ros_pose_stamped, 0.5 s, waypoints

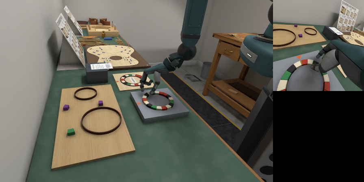R 503 139 57, 10 39 -92, 97 -25 0, 16, tips 15 25 124, 15 68 125, 6 44 74. Base. Camera 376 767 429, 23 -83 -51, -95 -31 6
pose: {position: {x: 0.5034, y: 0.1386, z: 0.0575}, orientation: {x: -0.774, y: -0.599, z: -0.162, w: 0.125}}
gripper: {position: 0.0155}
thumb: {thumb_x: 0.0149, thumb_y: 0.0253, thumb_z: 0.1245}
index: {index_x: 0.0154, index_y: 0.0677, index_z: 0.1253}
middle: {middle_x: 0.0064, middle_y: 0.0439, middle_z: 0.0743}
base: {forward: 0.0000, left: 0.0000, turn_left: 0.000}

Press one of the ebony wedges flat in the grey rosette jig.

pose: {position: {x: 0.5016, y: 0.1372, z: 0.0403}, orientation: {x: -0.773, y: -0.602, z: -0.159, w: 0.124}}
gripper: {position: 0.0140}
thumb: {thumb_x: 0.0150, thumb_y: 0.0283, thumb_z: 0.1245}
index: {index_x: 0.0154, index_y: 0.0652, index_z: 0.1253}
middle: {middle_x: 0.0063, middle_y: 0.0441, middle_z: 0.0737}
base: {forward: 0.0001, left: 0.0000, turn_left: 0.000}
